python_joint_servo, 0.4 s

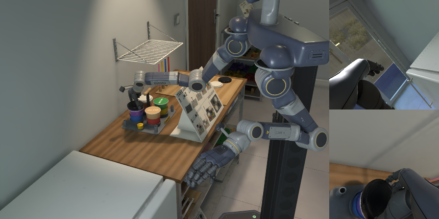R joints 32 46 -27 45 -16 -69 59, 591 -497 128, -7 -6 -100, 41 -91 3, 68, tips 13 -11 123, 15 99 125, 6 44 66, -10 42 59, -21 40 54. L joints -8 -32 36 136 3 -42 17, 360 388 287, 43 25 -87, -75 -43 -50, 96, tips 15 12 123, 21 -106 124, 4 -106 125, -13 -107 122, -28 -104 102. Torso joints 725. Base. Camera 506 1201 1009, -4 -88 -48, -100 8 -5
right.servo_j([0.554, 0.805, -0.472, 0.786, -0.283, -1.213, 1.022])
right.gripper.move(0.068)
right.move_thumb(0.013, -0.011, 0.123)
right.move_index(0.015, 0.099, 0.125)
right.move_middle(0.006, 0.044, 0.066)
right.move_ring(-0.010, 0.042, 0.059)
right.move_little(-0.021, 0.040, 0.054)
left.servo_j([-0.141, -0.559, 0.633, 2.366, 0.045, -0.741, 0.299])
left.gripper.move(0.096)
left.move_thumb(0.015, 0.012, 0.123)
left.move_index(0.021, -0.106, 0.124)
left.move_middle(0.004, -0.106, 0.125)
left.move_ring(-0.013, -0.107, 0.122)
left.move_little(-0.028, -0.104, 0.102)
torso.move(0.725)
base.move(0.000, 0.000, 0.000)

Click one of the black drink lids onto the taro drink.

right.servo_j([0.549, 0.800, -0.472, 0.743, -0.291, -1.172, 1.041])
right.gripper.move(0.052)
right.move_thumb(0.013, -0.004, 0.125)
right.move_index(0.015, 0.091, 0.127)
right.move_middle(0.006, 0.044, 0.067)
